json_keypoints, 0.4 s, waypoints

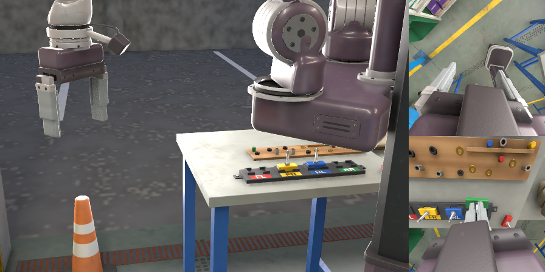R 144 -417 94, 1 -1 -100, -55 -83 0, 7. L 323 432 320, 0 0 -100, 0 -100 0, 94. Base. Camera -262 970 562, 50 -80 -33, -85 -53 1
{"right": {"points": [142.9, -416.2, 214.4, 151.7, -405.9, 94.5, 136.8, -428.3, 94.5]}, "left": {"points": [323.3, 431.8, 440.4, 323.2, 374.9, 320.4, 323.1, 488.9, 320.4]}, "base": [0.0, 0.0, 0.000]}

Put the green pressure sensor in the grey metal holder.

{"right": {"points": [92.6, -385.7, 197.6, 96.9, -378.6, 77.5, 86.7, -395.8, 77.8]}, "left": {"points": [322.0, 431.9, 440.6, 321.9, 374.9, 320.6, 321.9, 488.9, 320.6]}, "base": [-0.1, 0.1, 0.000]}
